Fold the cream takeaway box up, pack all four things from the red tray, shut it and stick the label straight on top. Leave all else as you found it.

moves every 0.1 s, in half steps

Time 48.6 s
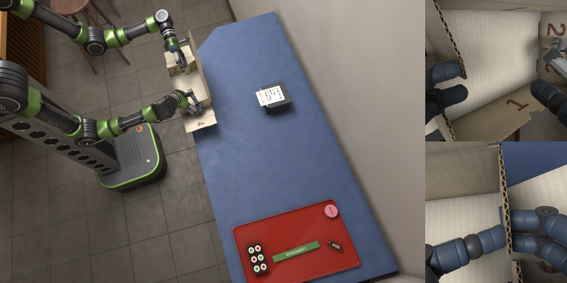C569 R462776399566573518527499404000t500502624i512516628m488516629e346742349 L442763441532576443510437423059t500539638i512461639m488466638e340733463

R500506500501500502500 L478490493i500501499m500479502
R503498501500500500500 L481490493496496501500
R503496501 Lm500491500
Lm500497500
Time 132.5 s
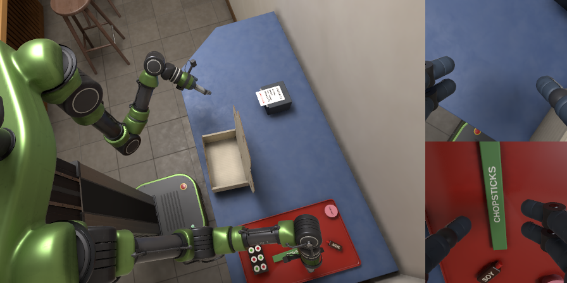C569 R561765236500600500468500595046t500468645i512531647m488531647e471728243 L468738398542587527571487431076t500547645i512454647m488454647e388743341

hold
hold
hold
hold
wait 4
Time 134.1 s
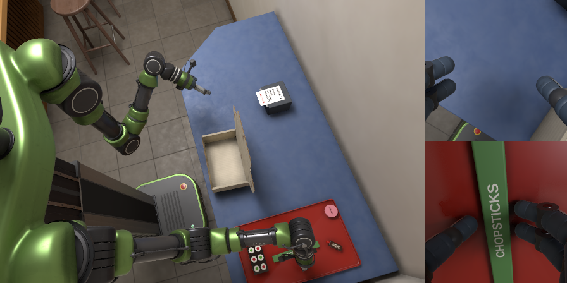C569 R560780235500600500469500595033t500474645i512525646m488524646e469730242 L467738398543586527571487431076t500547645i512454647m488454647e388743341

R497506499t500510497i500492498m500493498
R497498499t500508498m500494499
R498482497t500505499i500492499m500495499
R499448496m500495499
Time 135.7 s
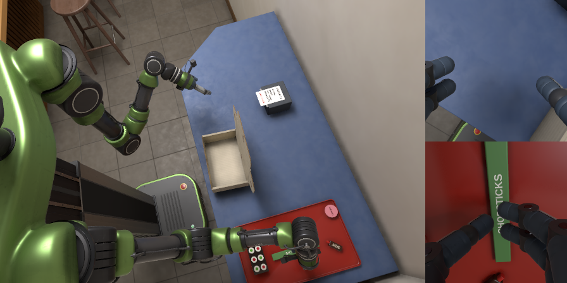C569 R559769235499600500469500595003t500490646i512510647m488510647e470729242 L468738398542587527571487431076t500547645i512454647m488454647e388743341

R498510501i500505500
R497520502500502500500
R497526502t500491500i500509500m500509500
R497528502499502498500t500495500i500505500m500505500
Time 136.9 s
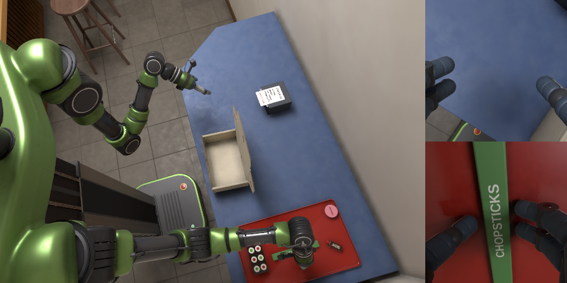C569 R559780235501600500471500596035t500474646i512526647m488526647e468730242 L468738398543586527571487431076t500547645i512454647m488454647e388743341

Rt500505500i500494500m500494500
hold
Rt500506500
R499514498t500507499i500493499m500493499
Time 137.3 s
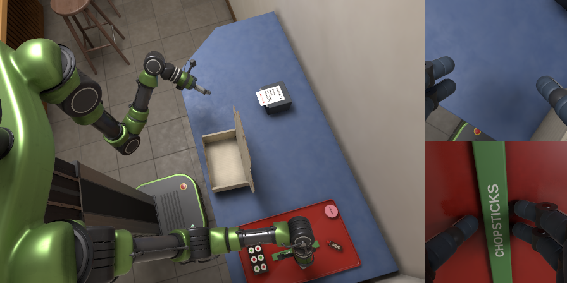C569 R559780236501600500471500596031t500475646i512525647m488521647e468730242 L467738398543587527571487431076t500547645i512454647m488454647e389743341

Rm500493499
Rt500507499m500494499
Rm500495500
Rm500495500
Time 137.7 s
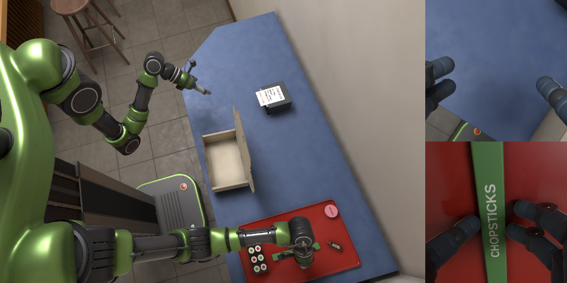C569 R559780235500600500471500596026t500476646i512525647m488515647e469730242 L468738398543587527571487431076t500547645i512454647m488454647e389743341

Rt500506499m500499500
Rt500503499i500497499
Rt500507498i500494499m500497499
Rt500511497i500491498m500493498
Rt500511496i500490497m500492497
Rt500510497i500490498
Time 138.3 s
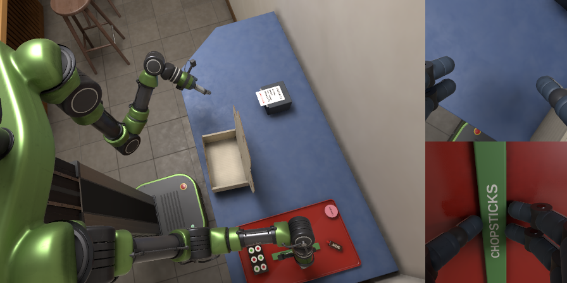C569 R559780235500600500471500596020t500479645i512518645m488515646e468730242 L468738398542587527571487431076t500547645i512454647m488454647e389743341

R497504499i500496499
R497494499
R497464499
R497428499
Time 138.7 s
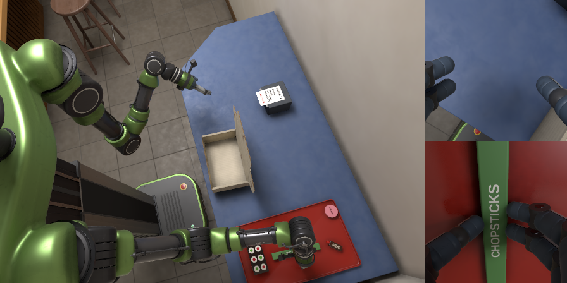C569 R559777235500600500471500596019t500480645i512518645m488516646e468730242 L468738398542587527571487431076t500547645i512454647m488454647e389743341

R497422499t500507498i500497499m500490497
R494450499
hold
hold
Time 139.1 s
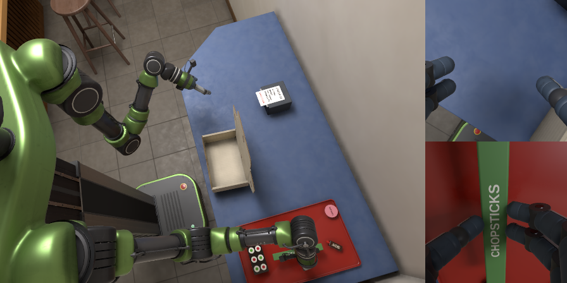C569 R559769235500600500471500596019t500480645i512518645m488515647e469729242 L468738398542587527571487431076t500547645i512454647m488454647e388743341

hold
hold
hold
R444482506498500494500
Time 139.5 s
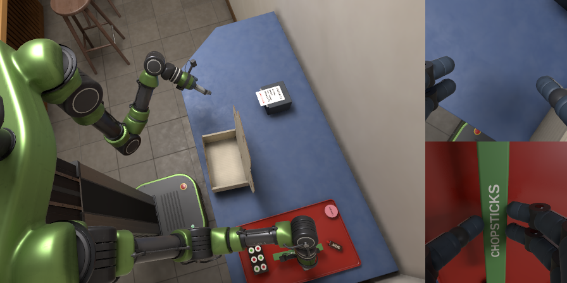C569 R559769235500600500471500596019t500480645i512518645m488515647e469729242 L468738398542587527571487431076t500547645i512454647m488454647e389743341

R392466512497500488500
R351454515496498483500
R340448516495496482500
R337450515495490482500
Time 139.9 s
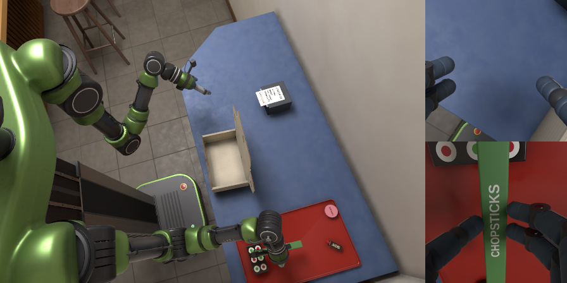C569 R535761238511599498470505595019t500480645i512518645m488515647e448739242 L468738398542587527571487431076t500547645i512454647m488454647e388743341

R340450516493484483500
R343452521493478486500
R345454531492470488500
R350458550492460491500
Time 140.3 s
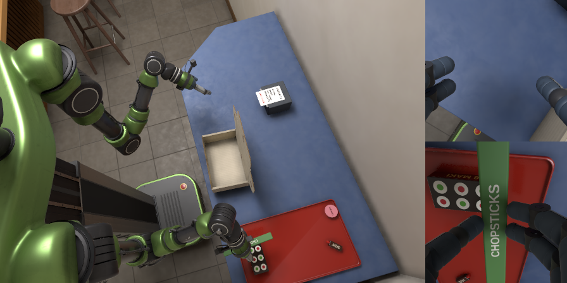C569 R508753243520598496457513589019t500480645i512518645m488515647e421743237 L468738398542587527571487431076t500547645i512454647m488454647e389743341

R360462572491450494500
R383472598489440498500
R405482621487432499500
R430494640485426496500
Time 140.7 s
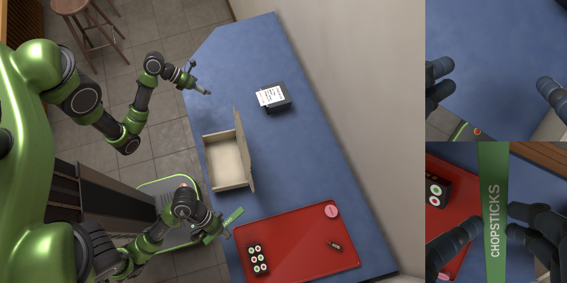C569 R488748260525597496429521567019t500480645i512518645m488515647e406741225 L468738398542587527571487431076t500547645i512454647m488454647e389743341

R452502652487424492500
R472510660486424486500t500506499i500496499m500489496
R486516663486426483500
R499522664487430477500
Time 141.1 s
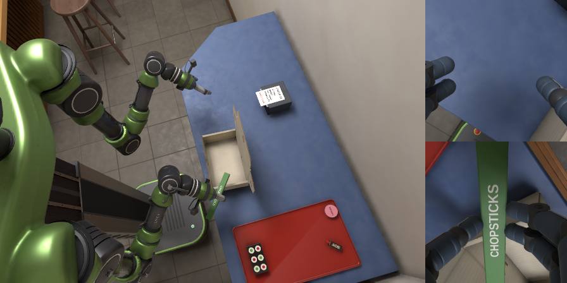C569 R484750288534594500410533528019t500479645i512517645m488514646e413742223 L468738398542587527571487431076t500547645i512454647m488454647e389743341

R511526661487436473500t500508498i500496499
R523530660487440470500
R531534655487444470500
R537542641488450474500
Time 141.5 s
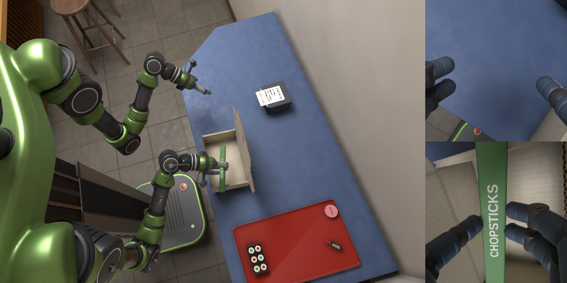C569 R489756315548587506413549492019t500479646i512517645m488514646e419743232 L468738398542587527571487431076t500547645i512454647m488454647e389743341

R539552623490458478500
R539566584494472484500
R537576548499484491500
R532580519
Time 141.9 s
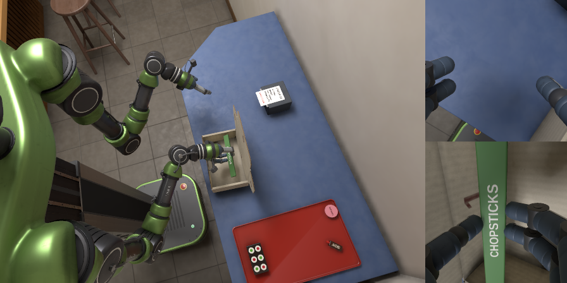C569 R496767329554583510420555477019t500479646i512517645m488514646e422743239 L468738399542587527571487431076t500547645i512454647m488454647e389743341

R530576509
R522560504
R518542502t500506498i500497499m500493497
R508524502t500502499i500499499m500497499
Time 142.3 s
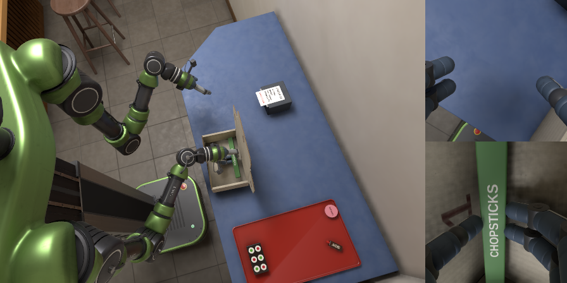C569 R500777330554583511420555477019t500479646i512517645m488514646e422743240 L468738398542587527571487431076t500547645i512454647m488454647e389743341

Rt500499500i500501500m500501500
Rt500498500i500502500m500502500
Rt500497500i500504500m500503500
Rm500503500
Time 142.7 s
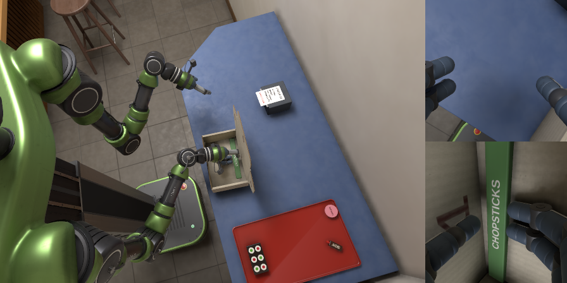C569 R500778330554583511420555477025t500476646i512519645m488517646e422743241 L468738398542587527571487431076t500547645i512454647m488454647e389743341

Rt500499500i500502501m500506500
Ri500502501
Rm500504500
hold
Rm500503501
Rm500504501
hold
Rm500504501
R495494496m500505501
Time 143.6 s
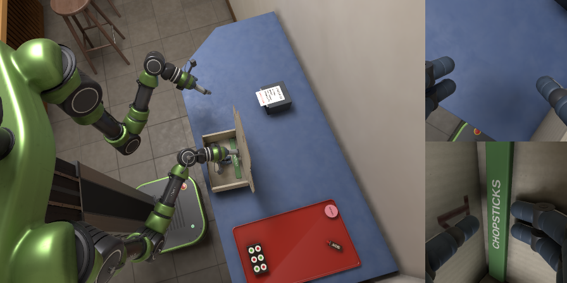C569 R500778330554583511420555477029t500475646i512522646m488521646e422743241 L468738398542587527571487431076t500547645i512454647m488454647e389743341

R478462493
R461426488t500499500i500502501m500506501
R446394476509506503500m500501500
R443388458524512511500t500496500i500505501m500502500
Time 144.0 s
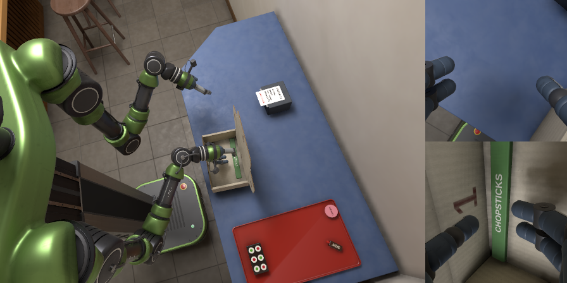C569 R495768329554583512420555478032t500475646i512523647m488526647e421743238 L468738398542587527571487431076t500547645i512454647m488454647e389743341

R458412427552528523500t500496500i500505500m500502500
R478446399574542535500
R492472383590556541500t500497500i500504500m500503500
R498480379593564542500i500503500
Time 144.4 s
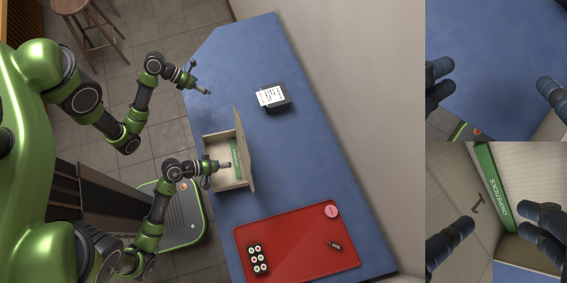C569 R489756314544583534410541516040t500471646i512528647m488528647e415742223 L468738398542587527571487431076t500547645i512454647m488454647e389743341

R502482384591572535500
R509484391586580532500
R518488404580586526500
R529492413577592521500
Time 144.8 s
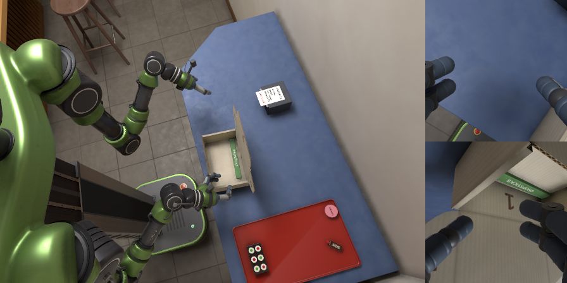C569 R491753295549568554426500567043t500469646i512530647m488530647e401737210 L468738398542587527571487430076t500547645i512454647m488454647e389743341

R542494422576594517500
R554496426578594513500
R566500429583590509500
R578502433587584504500
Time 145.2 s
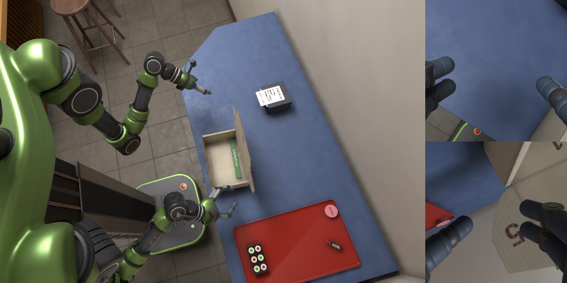C569 R500752282573548548473456586043t500469646i512530647m488530647e395735211 L468738398542587527571487431076t500547645i512454647m488454647e389743341

R590502437592580504500
R600502438596576503500
R608502438600572503500
R614504436600568503500
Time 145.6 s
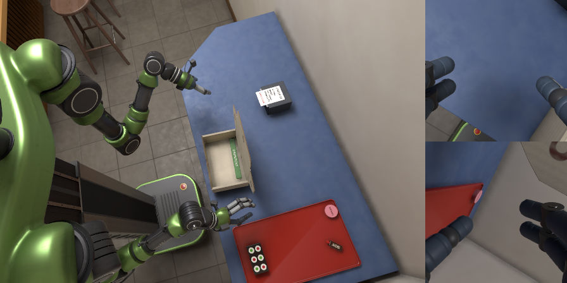C569 R518752271592527530509414550043t500469646i512530647m488530647e394738222 L468738398542587527571487431076t500547645i512454647m488454647e389743341

R616504437603566506500
R616502437602564509500
R618504438601566514500
R618506443600566517500
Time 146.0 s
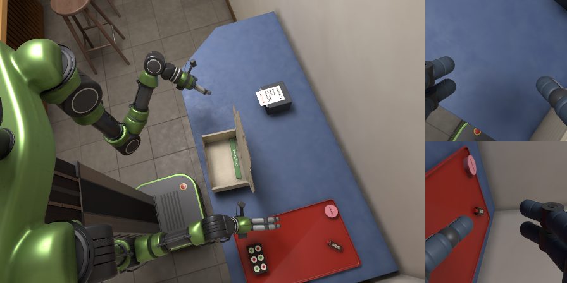C569 R539753259598520505520403485043t500469646i512530647m488530647e406742233 L468738398542587527571487431076t500547645i512454647m488454647e389743341

R619510447599566523500
R619512452598566528500
R620516456595566535500
R619520462593566542500
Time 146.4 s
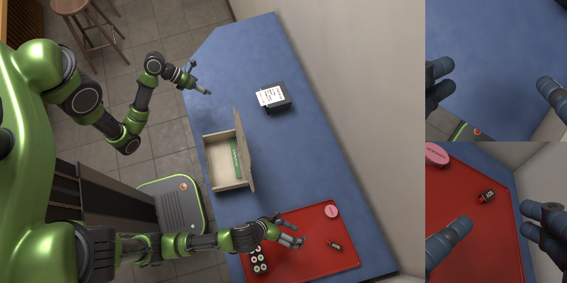C569 R560756250590539483515434426043t500469646i512530647m488530647e429743238 L468738398542587527571487431076t500547645i512454647m488454647e389743341

R616524465590566548500
R615526467587564555500
R610526470583562563500
R604524472577560569500
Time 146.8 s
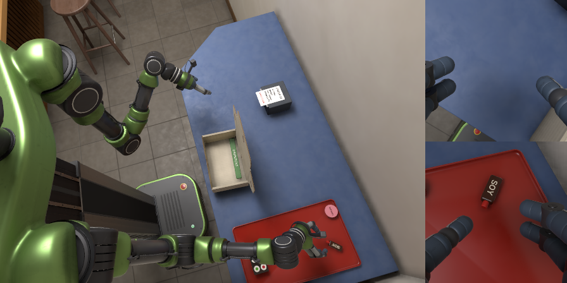C569 R581762244564575483492484402043t500469646i512530647m488530647e459735237 L468738398542587527571487431076t500547645i512454647m488454647e389743341

R585518477563552566500
R569516481551542558500
R555514485542534552500
R540510488532526541500
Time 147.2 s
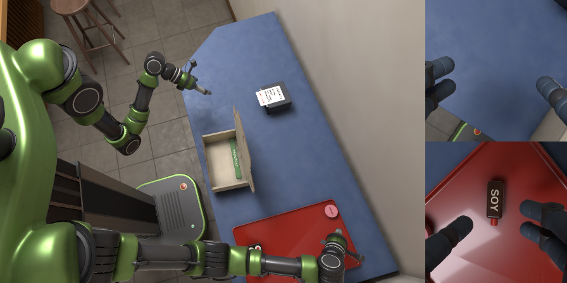C569 R594766241528596499465510407043t500469646i512530647m488530647e486717231 L468738398542587527571487430076t500547645i512454647m488454647e388743341

hold
R505502497508506509500
hold
hold
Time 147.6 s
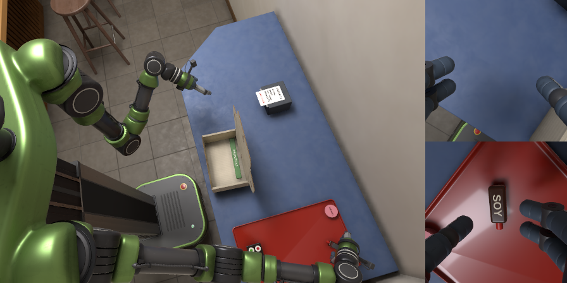C569 R597767240518598506458514410043t500469646i512530647m488530647e493709229 L468738398542587527571487430076t500547645i512454647m488454647e388743341

hold
R501520504499504498500
R503540508499506498500t500505500i500495500m500495500
R503552508500508500500m500494500
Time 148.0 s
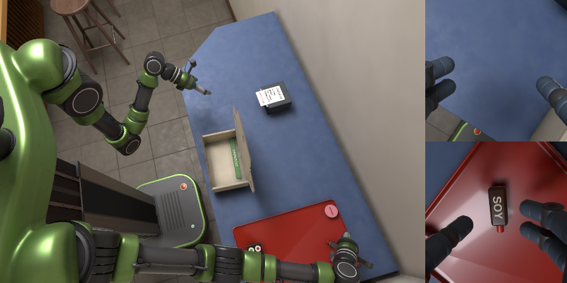C569 R597770240519598506456514411041t500470646i512529647m488529647e493709230 L468738398542587527571487431076t500547645i512454647m488454647e388743341

R503552505500506500500t500505500i500495500
R501544502t500504499i500497499m500496499
R498534501t500501500i500498500m500499500
R498520501
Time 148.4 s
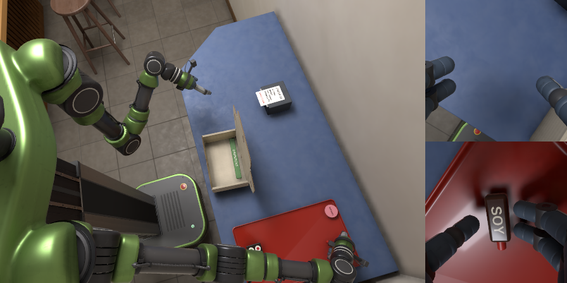C569 R598778241519598505454514412031t500476645i512524646m488524647e496706230 L468738398542587527571487431076t500547645i512454647m488454647e388743341

hold
Rt500505500i500495500m500496500
hold
Rt500505500i500495500
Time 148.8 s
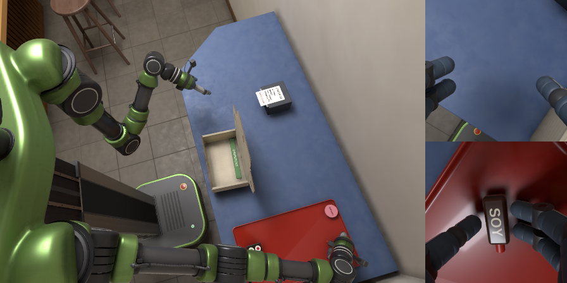C569 R598779241519598505454513412026t500479646i512521647m488522646e496704230 L468738398542586527571487430076t500547645i512454647m488454647e388743341

Rt500505500i500495500m500496501
Rt500505500i500495500
R497506502t500505500i500495500m500501501
Rt500503499i500497499m500498500
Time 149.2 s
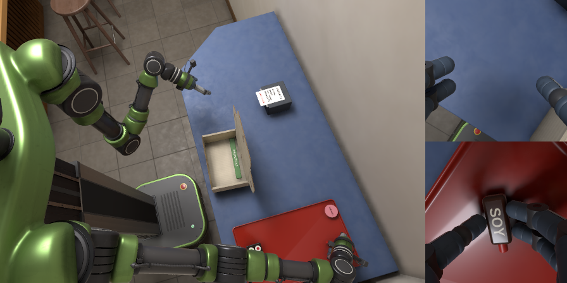C569 R598779241518598505454513412020t500483646i512518647m488522647e497704230 L468738398542586527571487430076t500547645i512454647m488454647e388743341

Rt500506497i500494497m500495498
Rt500508496i500492497m500492498
Ri500492497
R497498502t500508497i500491497
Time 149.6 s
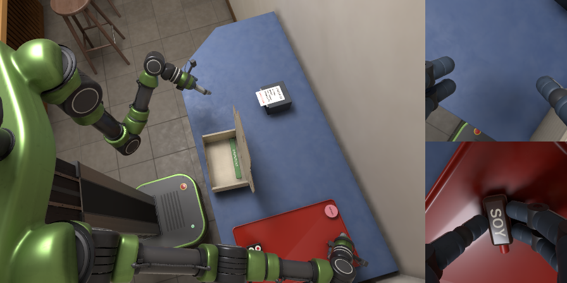C569 R598779241519598505454513412018t500484645i512517647m488521645e496705230 L468738398542587527571487431076t500547645i512454647m488454647e389743341

R497490502
R497464502
R498428501
R494420499
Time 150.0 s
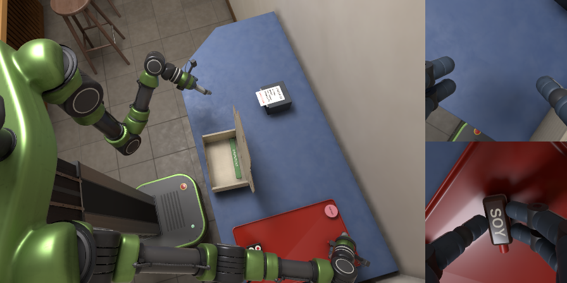C569 R598774241519598505454514412017t500484645i512517647m488520646e494707230 L468738398542587527571487431076t500547645i512454647m488454647e388743341

R494442499
hold
hold
hold
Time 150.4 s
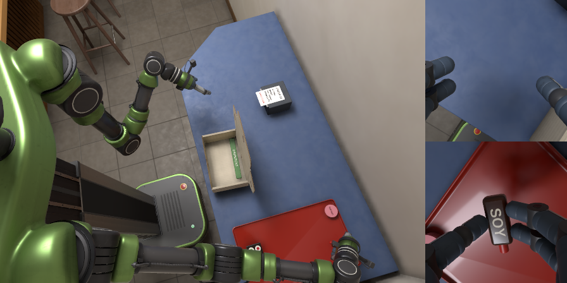C569 R598767241519598505454514412017t500484645i512517647m488520646e493709230 L468738398542587527571487431076t500547645i512454647m488454647e388743341

hold
R477492506486488483500
R455486511472476466500
R435482517462466453500
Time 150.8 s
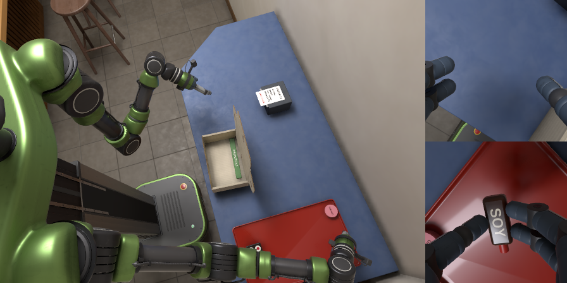C569 R596767241527596500460511409017t500484645i512517647m488520646e487716232 L468738398542587527571487430076t500547645i512454647m488454647e388743341

R421474519452456443500
R407472523443448437500
R397470526433442436500
R389468528428438440500
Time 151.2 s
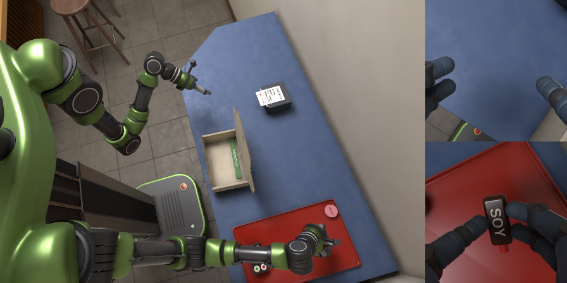C569 R581762245561578485489489401017t500484645i512517647m488520646e460734237 L468738398542587527571487431076t500547645i512454647m488454647e388743341

R385468529424436447500
R381472531421434454500
R379476535417432459500
R378478541416432465500
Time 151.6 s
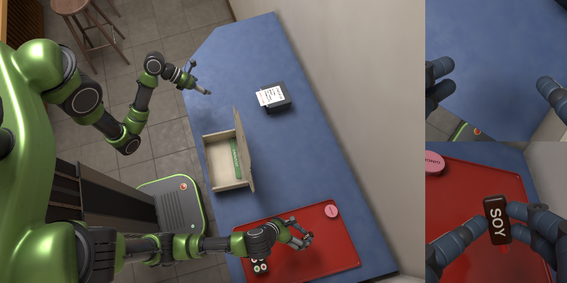C569 R562756250587547485516444419017t500484645i512517647m488520646e433742238 L468738398542587527571487431076t500547645i512454647m488454647e389743341

R377482543417430469500
R380486547415430473500
R380490551414430476500
R381492553415428480500
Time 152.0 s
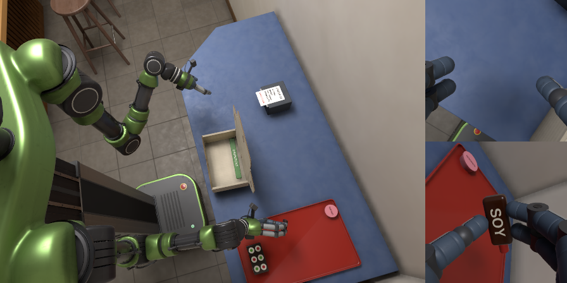C569 R541753259596528506528409469017t500484645i512517647m488520646e410742235 L468738398542587527571487431076t500547645i512454647m488454647e389743341

R381494556414428483500
R384496556413426486500
R387496558416424486500
R392496558418422490500
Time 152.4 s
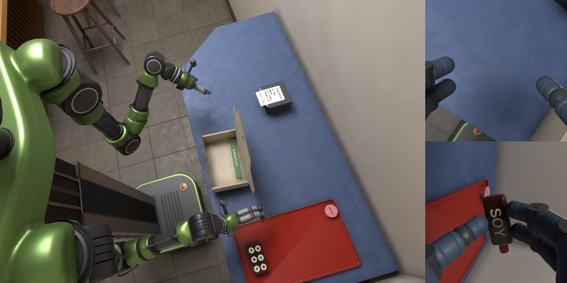C569 R520752270589529534519407530017t500484645i512517647m488520646e395739227 L468738398542587527571487431076t500547645i512454647m488454647e389743341

R397496559423420489500
R406496561425418488500
R415496564427414488500
R425496567429412487500
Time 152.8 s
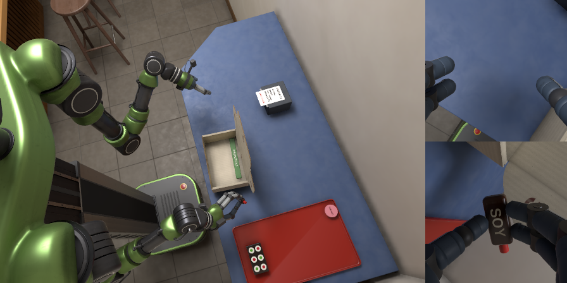C569 R504752280572543554492427568017t500484645i512517647m488520646e391736218 L468738398542587527571487431076t500547645i512454647m488454647e389743341

R436498574432410485500t500507498i500490497
R446498582434410484500
R456500589433410482500
R466500597432412481500
